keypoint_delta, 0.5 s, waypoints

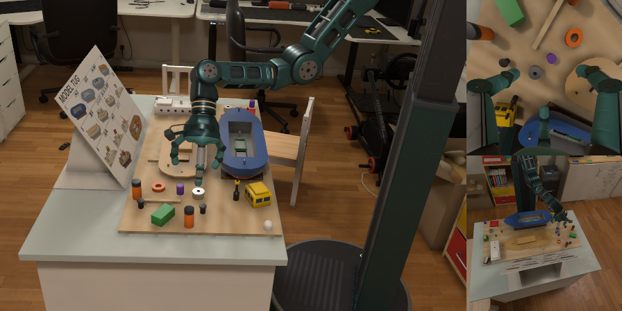R -55 632 999, -7 100 1, -9 -2 100, 99, tips 0 -54 153, 58 33 153, -45 26 153. Base. Camera 716, 3 51 86, 100 -6 0

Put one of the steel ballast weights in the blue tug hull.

R500500500500500495499500504t500508500i534519487m526485503 B500500500
